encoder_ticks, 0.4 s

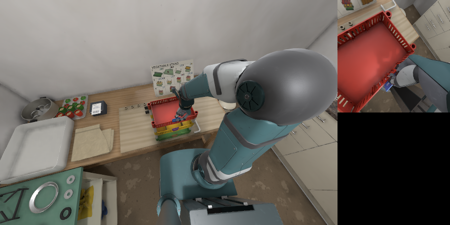R joints -12 3 140 39 85, 347 99 322, -21 57 -80, 22 -77 -60, 0, tips 21 54 115, 20 41 64, 5 40 112. Torso joints 817. Base. Head -4 58. Camera 9 169 935, 53 -3 -84, -6 -100 0
1906,2080,3643,2493,3016,0,21,54,115,20,41,64,5,40,112,817,0,0,2048,2007,2704

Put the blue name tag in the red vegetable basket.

1908,2100,3628,2508,3014,0,19,56,114,20,41,65,6,38,110,817,0,0,2048,2007,2704
